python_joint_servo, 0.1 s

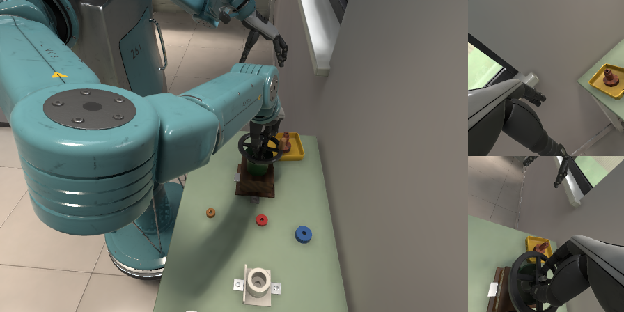R joints 100 51 -110 119 74 -44 17, 428 -143 942, -6 -9 -99, 55 83 -11, 15, tips 15 25 124, 16 65 125, 6 45 62. L joints 43 36 -42 136 27 -109 57, 422 164 985, 0 0 -100, -100 0 0, 96, tips 15 12 123, 21 -106 124, 4 -106 125. Torso joints 327. Base. Camera 386 -591 1387, -3 67 -74, 100 8 2
right.servo_j([1.743, 0.889, -1.924, 2.076, 1.298, -0.763, 0.302])
right.gripper.move(0.015)
right.move_thumb(0.015, 0.025, 0.124)
right.move_index(0.016, 0.065, 0.125)
right.move_middle(0.006, 0.045, 0.062)
left.servo_j([0.749, 0.621, -0.731, 2.382, 0.469, -1.895, 0.997])
left.gripper.move(0.096)
left.move_thumb(0.015, 0.012, 0.123)
left.move_index(0.021, -0.106, 0.124)
left.move_middle(0.004, -0.106, 0.125)
torso.move(0.327)
base.move(0.000, 0.000, 0.000)

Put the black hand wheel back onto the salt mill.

right.servo_j([1.739, 0.894, -1.926, 2.082, 1.292, -0.761, 0.304])
right.gripper.move(0.000)
right.move_thumb(0.018, 0.048, 0.117)
right.move_index(0.019, 0.044, 0.118)
right.move_middle(0.006, 0.044, 0.063)
